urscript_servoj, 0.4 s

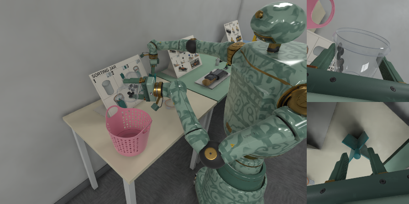R joints 86 63 -84 40 -119 97 -55, 497 -644 883, 1 1 -100, 4 -100 -1, 42. L joints 64 6 -61 98 143 77 143, 635 -62 1080, 96 -27 -11, 17 23 96, 86. Torso joints 290. Base. Camera 566 625 1483, -5 -82 -57, -100 5 1
servoj([1.4992, 1.0912, -1.4600, 0.6897, -2.0703, 1.7013, -0.9636]) # right
rq_move(158) # right
servoj([1.1084, 0.0984, -1.0630, 1.7037, 2.4935, 1.3357, 2.5013]) # left
rq_move(57) # left
set_torso([0.290])
set_base([0.000, 0.000, 0.0000])

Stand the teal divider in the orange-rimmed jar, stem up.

servoj([1.5002, 1.0940, -1.4601, 0.6951, -2.0713, 1.7022, -0.9614]) # right
servoj([0.9790, 0.0358, -0.9069, 1.7188, 2.4780, 1.2666, 2.6057]) # left
rq_move(77) # left
set_base([0.000, 0.000, -0.0002])
